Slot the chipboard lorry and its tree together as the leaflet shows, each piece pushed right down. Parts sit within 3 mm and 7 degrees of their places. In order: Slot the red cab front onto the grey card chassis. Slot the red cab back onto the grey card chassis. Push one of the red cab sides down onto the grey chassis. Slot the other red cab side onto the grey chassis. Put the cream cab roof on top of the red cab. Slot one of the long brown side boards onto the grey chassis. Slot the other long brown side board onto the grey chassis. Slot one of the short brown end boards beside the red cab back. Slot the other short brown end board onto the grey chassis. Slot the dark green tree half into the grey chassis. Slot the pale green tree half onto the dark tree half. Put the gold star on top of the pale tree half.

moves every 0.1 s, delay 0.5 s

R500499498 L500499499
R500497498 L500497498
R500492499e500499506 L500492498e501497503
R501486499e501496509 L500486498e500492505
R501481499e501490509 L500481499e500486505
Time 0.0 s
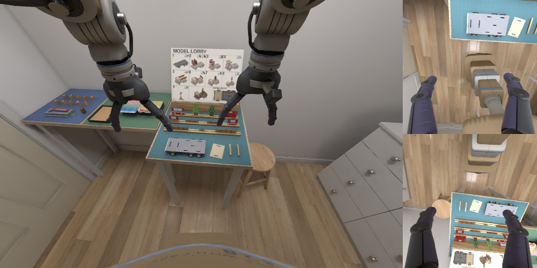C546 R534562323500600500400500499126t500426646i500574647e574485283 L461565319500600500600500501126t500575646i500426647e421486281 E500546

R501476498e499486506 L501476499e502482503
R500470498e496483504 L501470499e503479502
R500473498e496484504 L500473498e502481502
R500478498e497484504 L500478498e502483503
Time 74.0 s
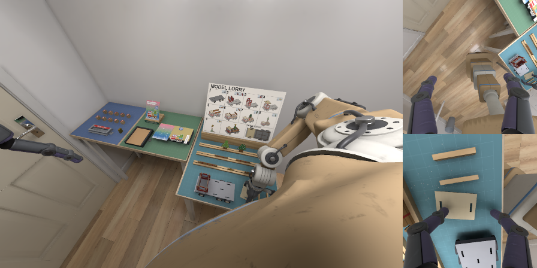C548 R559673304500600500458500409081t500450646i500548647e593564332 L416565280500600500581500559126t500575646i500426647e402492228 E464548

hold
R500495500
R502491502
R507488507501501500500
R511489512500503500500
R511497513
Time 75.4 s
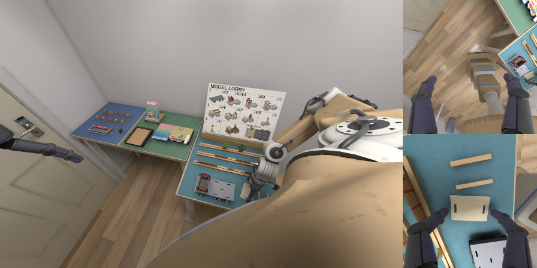C548 R563672310500600500455500411081t500450646i500548647e597560330 L417565280500600500581500559126t500575646i500426647e402492228 E464548

hold
R500500498
R500502498
R500504499
R500505499
R500505498
R500498499i500501500
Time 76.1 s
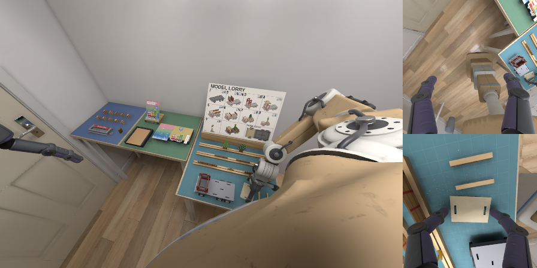C548 R563673310500600500455500411081t500450646i500548647e597560330 L417565280500600500581500559126t500575646i500426647e402491228 E464548

hold
hold
R500499498
hold
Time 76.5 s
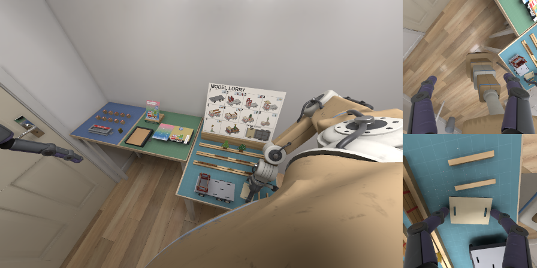C548 R563675310500600500455500411081t500450646i500548646e597562330 L417565280500600500581500559126t500575646i500426647e402492228 E464548

hold
hold
R500500498
R500502498
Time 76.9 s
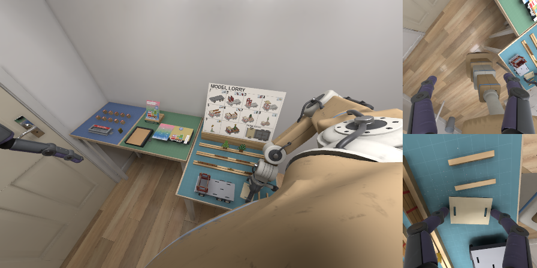C548 R563674310500600500455500411082t500450646i500549647e597562330 L417565280500600500581500559126t500575646i500426647e402491228 E464548

R500499499
R500498499
hold
hold
hold
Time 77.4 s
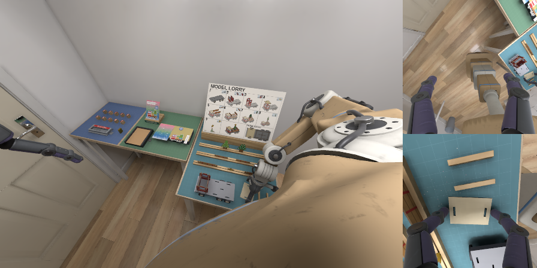C548 R563675310500600500455500411081t500450646i500548646e597562330 L417565280500600500581500559126t500575646i500426647e402491228 E464548

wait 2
R499498500
hold
R499499500
hold
R499499499
hold
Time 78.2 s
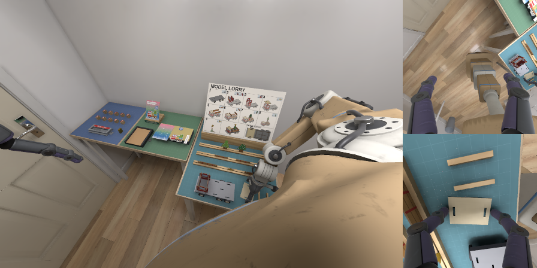C548 R563674310500600500455500411082t500450646i500549647e597562330 L417565280500600500581500559126t500575646i500426647e402491228 E464548

hold
Rt500505500i500495500
hold
Ri500495500
Rt500497500i500495500
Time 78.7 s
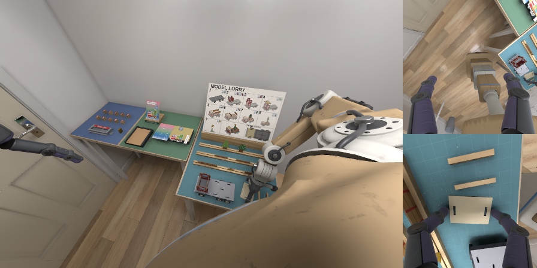C548 R563674311500600500455500411082t500450646i500549647e596562331 L417565280500600500581500559126t500575646i500426647e402492228 E464548

Rt500499500i500496500
Rt500504500i500492500
R500500499i500493500
Rt500507500i500491500
hold
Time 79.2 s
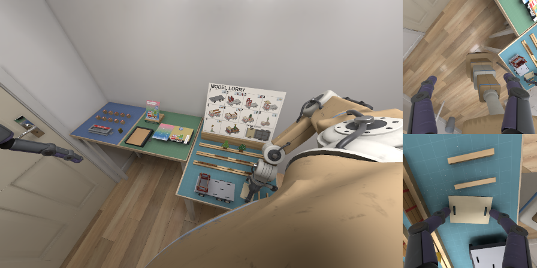C548 R563674311500600500455500411075t500454646i500546647e596562331 L417565280500600500581500559126t500575646i500426647e402492228 E464548

R500499499500500499500t500507499i500491499
Rt500506499i500491499
Rt500505499i500492499
hold
hold
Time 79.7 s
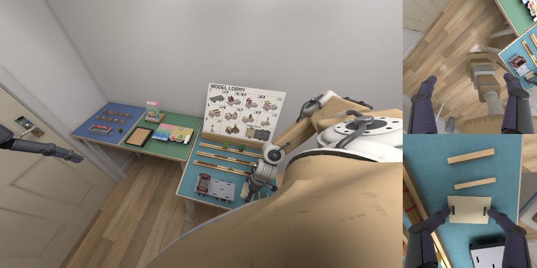C548 R563674311500600500455500411071t500454646i500542647e596562331 L417565280500600500581500559126t500575646i500426647e402492228 E464548

R500494498t500504500
R500488498
R497480499500499500500
R491473500
